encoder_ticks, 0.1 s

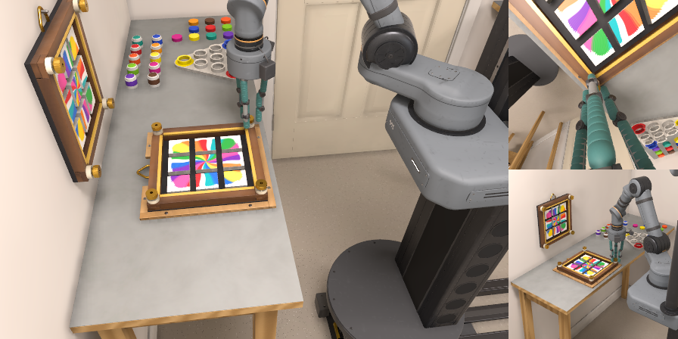R joints 47 -32 23 126 -10 36 -120, 450 -197 54, 0 -1 -100, 100 9 0, 31. Torso joints 702. Camera 544 667 700, -9 -72 -69, -99 12 0
2586,1688,2307,3482,1936,2458,685,31,702

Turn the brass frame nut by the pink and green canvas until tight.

2602,1666,2311,3476,1935,2461,543,13,702
